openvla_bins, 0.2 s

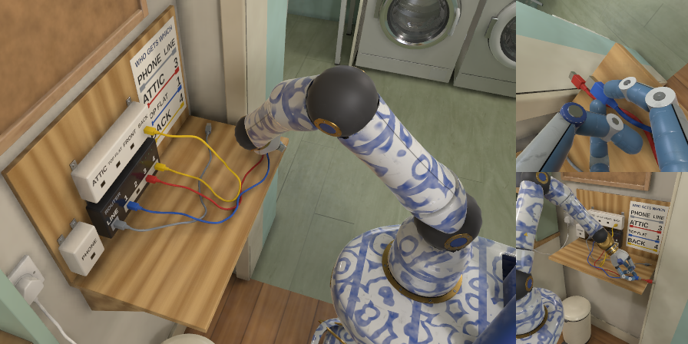R 28 -91 1161, 16 -4 99, -16 99 7, 20, tips 0 28 101, 13 3 144, -12 2 143. Base. Camera 827, 0 -68 -73

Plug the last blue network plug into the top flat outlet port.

132 147 99 130 117 114 9 128 128 128 128 128 128 128 128 128 128 128 128
